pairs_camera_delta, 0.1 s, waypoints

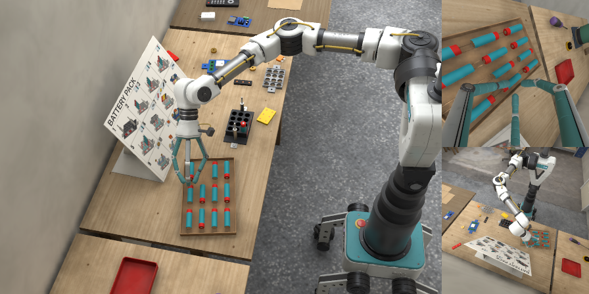R -103 110 1592, -1 98 21, -87 10 -49, 27, tips 0 -20 200, 18 10 199, -17 10 200. Base. Camera 2176, -6 -61 -79

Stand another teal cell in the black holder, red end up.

position x=+1 y=+3 z=+3 rotation rx=+0.2 ry=-1.0 rz=-0.1 grip=-1 thumb thumb_x=+0 thumb_y=+0 thumb_z=+0 index index_x=+0 index_y=+0 index_z=+0 middle middle_x=+0 middle_y=+0 middle_z=+0 | base forward=+0 left=+0 turn_left=+0.0
